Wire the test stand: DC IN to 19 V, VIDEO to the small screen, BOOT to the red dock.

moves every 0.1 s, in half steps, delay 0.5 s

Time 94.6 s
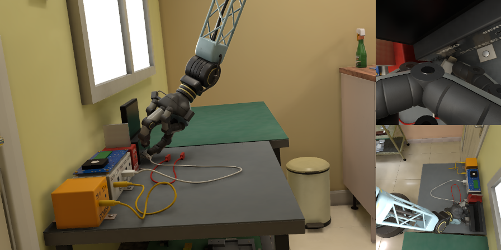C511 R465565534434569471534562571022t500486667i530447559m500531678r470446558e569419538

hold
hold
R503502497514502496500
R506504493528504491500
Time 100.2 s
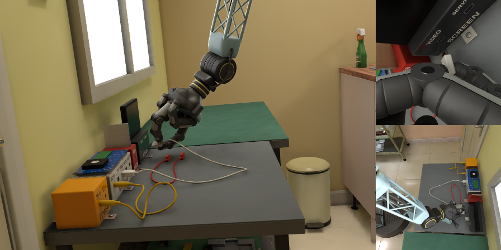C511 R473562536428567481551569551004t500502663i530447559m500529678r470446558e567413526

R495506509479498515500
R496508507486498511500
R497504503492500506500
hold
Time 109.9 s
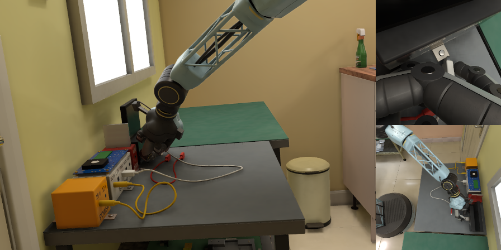C511 R469574541470576557560468574022t500487668i530447560m500532679r470446558e570462442

R515500505498516493500t500506499
R519500508498518493500t500512499
R517498507498518493500
R509496505
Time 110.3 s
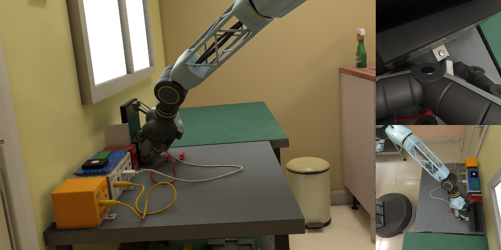C511 R469574541470576557560468574027t500480666i530447560m500531678r470446558e570462442

hold
hold
R500500500
Rt500506498m500492500
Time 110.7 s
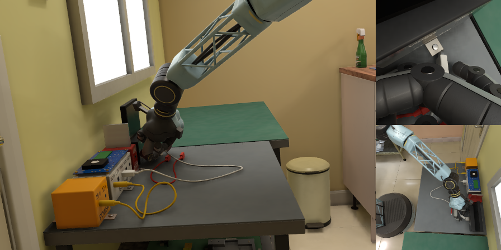C511 R472574542479578559566467568021t500486665i530447560m500531678r470446558e570465443

Rt500503500m500487496
Rt500502501m500487496
Rt500503499m500487496
Rt500505497
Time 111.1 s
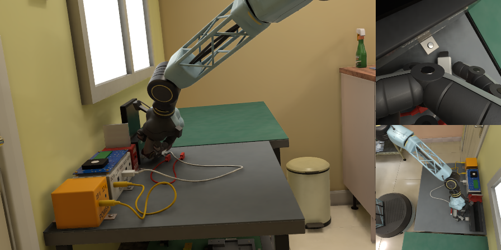C511 R473574542482579559567466566016t500491664i530447560m500531678r470446558e570466443

Rt500506496
hold
Rt500507496
hold
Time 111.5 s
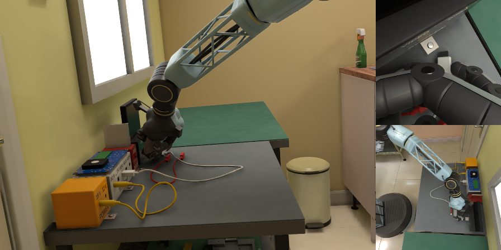C511 R473573542482579559567466566012t500491665i530447560m500527677r470446558e570466443

hold
Rt500489502m500509500
Rt500491500
Rm500510500
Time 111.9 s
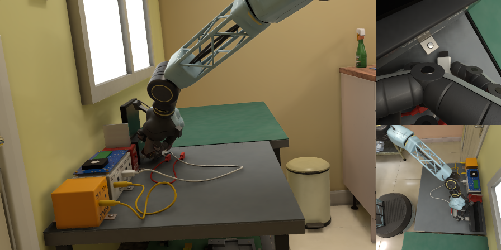C511 R473574542482579559567466566012t500492665i530447560m500527677r470446558e570466443

Rt500492500m500508501
Rt500496500m500503501
Rt500499501m500500501
Rm500498500
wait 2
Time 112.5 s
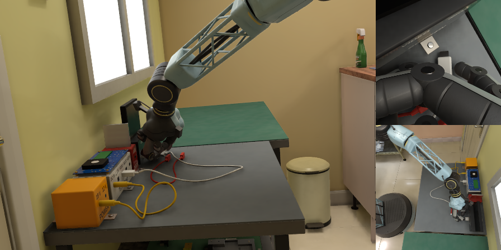C511 R473574542482579559567466566027t500484665i530447560m500535677r470446558e570466443

R505502504497502512500
R510504507491506522500
R516506511491506524500t500500499
R514506510494504519500t500501498
R508506507
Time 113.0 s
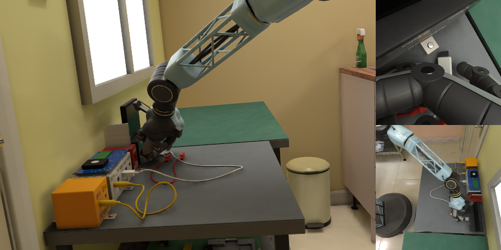C511 R473574542482579559567466566032t500482666i530447560m500537678r470446558e570466443

Rt500500498
Rt500499498
Rt500499498
Rt500500498
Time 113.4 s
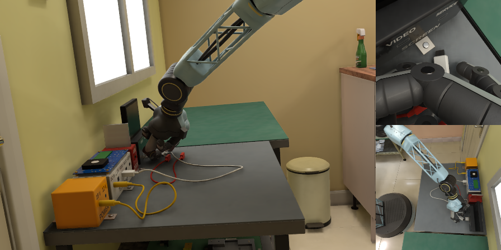C511 R474575544472578556573479565031t500482666i530447560m500537678r470446558e570461442

Rt500514497m500494500
Rm500494502
Rt500513498
Rt500506500
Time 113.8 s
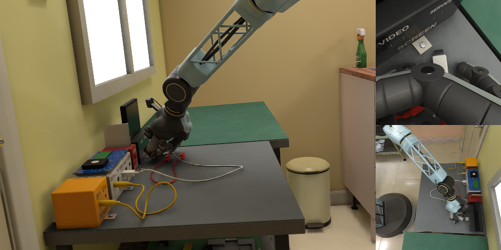C511 R475575544471578556574481564031t500482662i530447560m500536678r470446558e569459442

Rt500503501
Rt500501502
hold
hold
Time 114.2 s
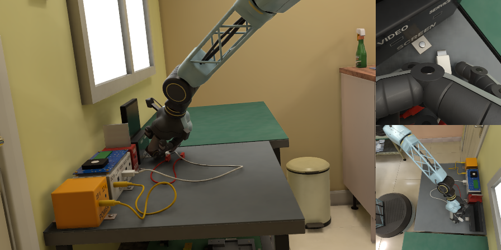C511 R475575544471578556574481564022t500490661i530447560m500535679r470446558e569459442

Rt500500501
Rt500500502
Rt500499502
Rt500499502
hold
R498502499500500500500
R500500500506500495500
R500498500508502494500
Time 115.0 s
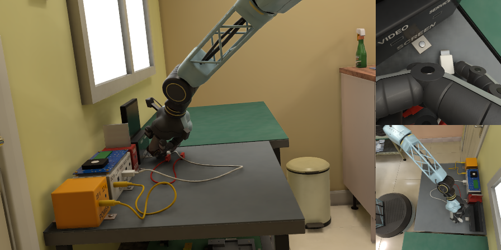C511 R475575544472578556574481564015t500496663i530447560m500534680r470446558e570459442

hold
Rt500502497m500497500
Rt500500498m500496501
Rt500499498
Rt500492499m500500499
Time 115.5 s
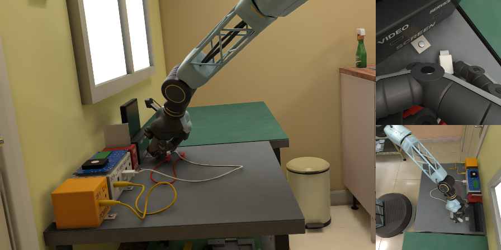C511 R475575544473577558574478564015t500495665i530447560m500533680r470446558e570462441

Rt500491500m500501499
Rt500491500i500500499r500500501
Rt500495501i500500499r500500501
Rt500500502i500501500r500500499
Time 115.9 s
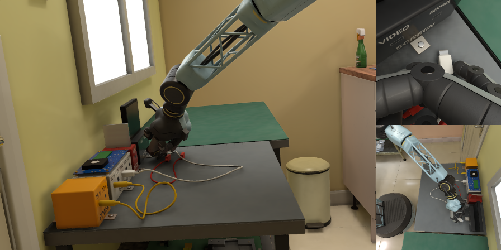C511 R475574544474576559574476563014t500494664i530447560m500532681r470446558e571464440

Ri500501500r500500499
Ri500501500
Rt500501501i500500499
hold
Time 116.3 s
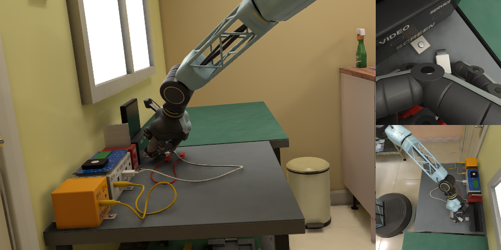C511 R475574544474576559574476563021t500487664i530446560m500532680r470446558e571464440

Rt500501500
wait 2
Rm500490499
Rm500486497
Rm500487496
Rt500501499m500487496
Rt500501497m500487496
Rm500487496
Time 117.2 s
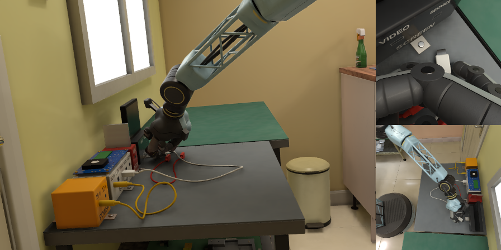C511 R475574544474576559574476563021t500487666i530446560m500532680r470445559e571464440

Rt500501497
Rt500504497
Rt500507496m500489496
Rt500511495
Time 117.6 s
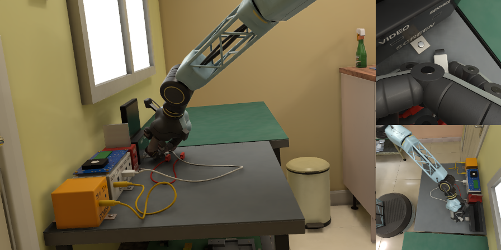C511 R475574544474576560574476563014t500486666i530446560m500523679r470445559e571464440

hold
hold
Rt500502502
Rt500504501m500508500
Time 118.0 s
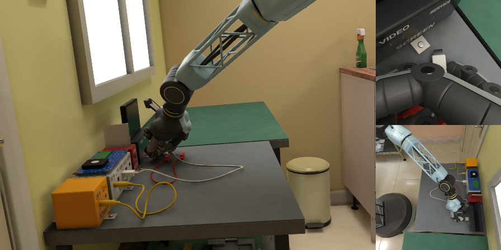C511 R475574544474576559574476563013t500484665i530446560m500521678r470445559e571464440

Rt500505500m500507499
Rt500508497
R500500500t500505496m500507499
Rt500501497i500500499m500502500
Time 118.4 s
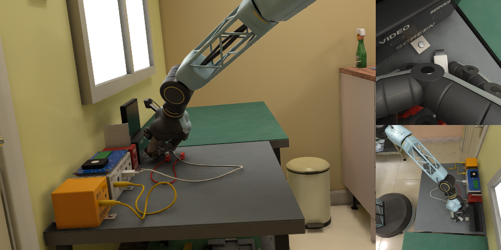C511 R475574544474576559574476563013t500487664i530446560m500523678r470445559e571464440

Rt500495499i500500499m500499501
Rt500496501i500501500m500497501
Rt500496502i500501500
Rt500498503i500501500m500498500
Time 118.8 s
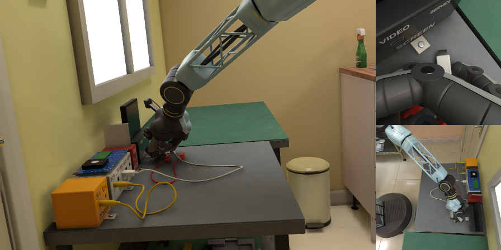C511 R475574544474576559574476563015t500491664i530446560m500530678r470445559e571464440

Ri500500499
Ri500500499
Rt500500501
hold
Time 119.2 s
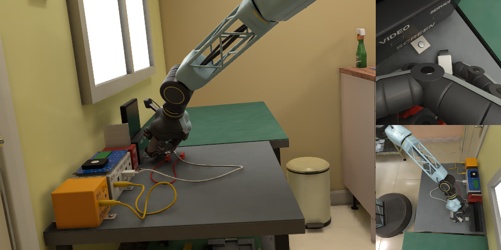C511 R475574544474576559574476563018t500489663i530446560m500530679r470445559e571464440

hold
R500504500502500499500
R500506500505500497500
hold
Rt500501497
Rt500499498
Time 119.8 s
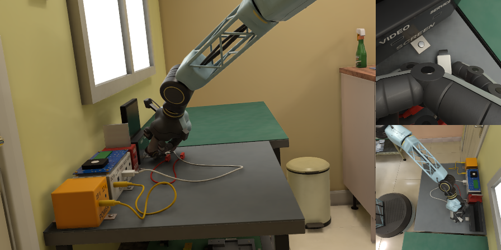C511 R475574544474576559574476563019t500487666i530446560m500529679r470445559e571464440

Rt500497498
Rt500497498
Rt500499500m500492500
Rt500501501m500487496
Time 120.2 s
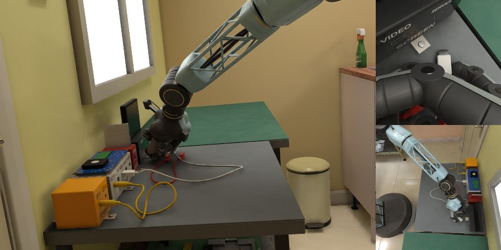C511 R475575544475575561574474562018t500488665i530446560m500529679r470445559e572467439

Rt500504501m500487496
Rt500506497m500487496
R498504499t500504497m500487496
Rt500501498
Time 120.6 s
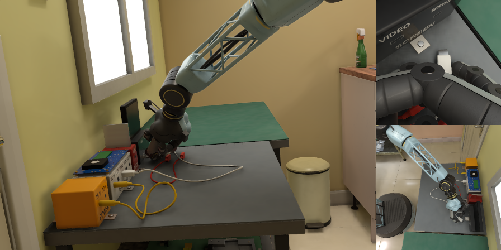C511 R476575545475575561574474562019t500487663i530446560m500529679r470445559e572467439

Rt500499498
Rt500498498
Rt500498498
hold
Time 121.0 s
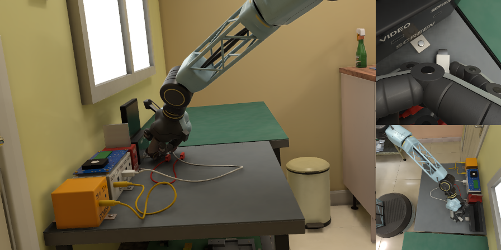C511 R476575544475575561574474562014t500488663i530446560m500525678r470445559e572467439

hold
Rt500486504m500505501
Rm500508501
Rt500486504m500511502
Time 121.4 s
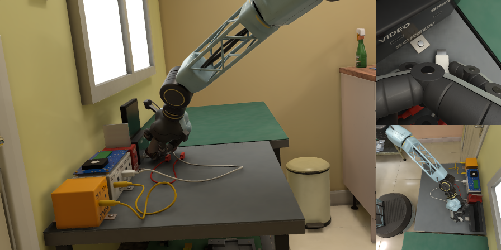C511 R476575544475575561574474562014t500487662i530446560m500524678r470445559e572467439

Rt500485504m500504501
Rt500485504m500498500
Rt500485505m500495499
Rt500488505
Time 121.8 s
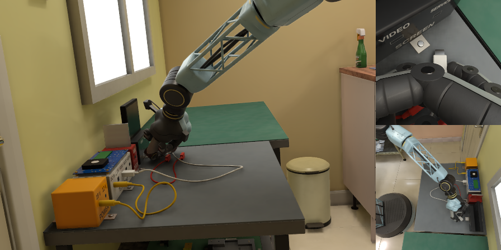C511 R476575544475575561574474562015t500483661i530446560m500521677r470445559e572467439

Rt500492506
Rt500495506m500499500
Rt500498506
Rt500500505
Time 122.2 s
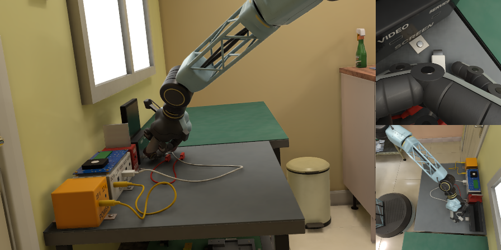C511 R476574545475575561574474562031t500475663i530446560m500529679r470445559e572467439

Rt500500504
R501508502t500499502
R507504506498506506500t500497500
R514498510495514511500t500494498
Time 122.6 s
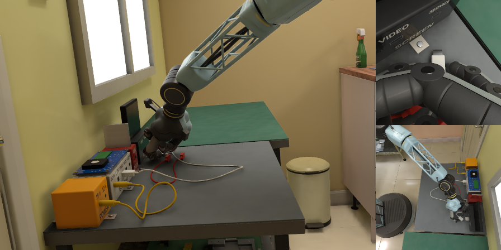C511 R476574544475575561574474562028t500474664i530446560m500525678r470445559e572466439

R517498513494516513500t500491498
R514500510496512513500t500496498
R507502504498508508500t500501500
R502500501t500503502
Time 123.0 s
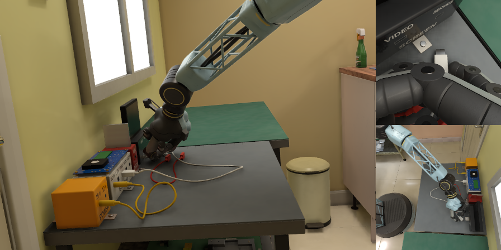C511 R475574543475575561574475562024t500478666i530446560m500525678r470445559e572466438

Rt500503502
Rt500502502
hold
hold
